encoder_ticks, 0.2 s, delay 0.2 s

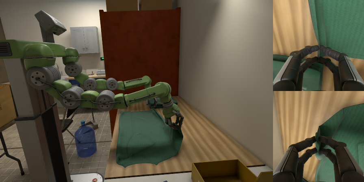R joints 1 47 22 36 155 100 -47, 772 -180 111, 36 9 -93, -89 -25 -37, 1, tips 18 -10 145, 18 6 144, -18 8 144, -18 -9 144. L joints 11 40 33 24 34 -103 21, 713 309 57, 21 0 -98, -98 1 -21, 0, tips 18 9 144, 18 -6 143, -18 -7 143, -18 7 143. Torso joints 660. Base. Camera 505 -934 533, 5 97 -25, 100 -6 -5
2055,2582,2296,2460,3809,3191,1518,1,18,-10,145,18,6,144,-18,8,144,-18,-9,144,2173,2503,2426,2319,2439,881,2283,0,18,9,144,18,-6,143,-18,-7,143,-18,7,143,660,0,0,2048

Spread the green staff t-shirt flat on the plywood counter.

2054,2513,2364,2520,3773,3249,1523,0,18,10,134,18,-21,128,-18,-21,127,-18,21,127,2174,2444,2485,2352,2451,858,2293,0,18,-10,134,18,19,127,-18,20,127,-18,-19,127,660,0,0,2048
